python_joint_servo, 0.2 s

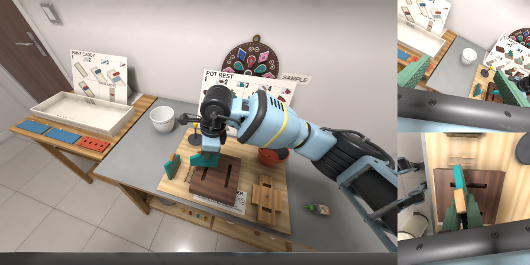R joints 93 18 -71 99 -107 100 -11, 467 -25 928, 1 9 -100, 100 -5 0, 12. L joints 54 83 31 139 -88 90 50, 363 359 1276, 86 -13 -49, -8 -99 13, 110. Torso joints 434. Base. Head 0 47. Camera 178 0 1345, 68 0 -73, 0 -100 0
right.servo_j([1.629, 0.309, -1.239, 1.726, -1.863, 1.743, -0.200])
right.gripper.move(0.012)
left.servo_j([0.942, 1.453, 0.542, 2.430, -1.531, 1.569, 0.874])
left.gripper.move(0.110)
torso.move(0.434)
base.move(0.000, 0.000, 0.000)
head.move(0.000, 0.819)

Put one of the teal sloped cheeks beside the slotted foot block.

right.servo_j([1.630, 0.353, -1.255, 1.779, -1.870, 1.729, 0.075])
right.gripper.move(0.000)
left.servo_j([0.940, 1.450, 0.541, 2.432, -1.533, 1.571, 0.874])
